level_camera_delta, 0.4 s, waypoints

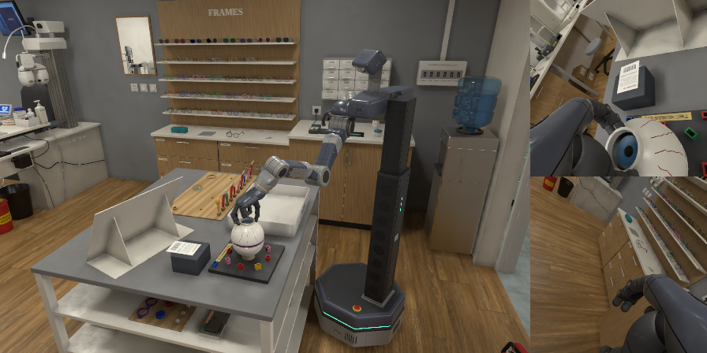R 398 557 2221, -10 99 11, -69 -15 71, 54, tips 15 12 125, 24 81 125, 6 81 126, -10 41 66, -21 39 60. L -80 662 1187, -1 100 -4, 97 2 25, 53, tips 16 -12 124, 23 -80 125, 6 -80 125, -10 -42 56, -22 -42 51. Base. Camera 1688, -1 38 93, 100 2 0

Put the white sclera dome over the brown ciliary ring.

R500500500500500500501t500500500i500500500m500501500l500500500 L500510500500500500485t502480497i500511498m500509498r500500500l501501501 B500500500
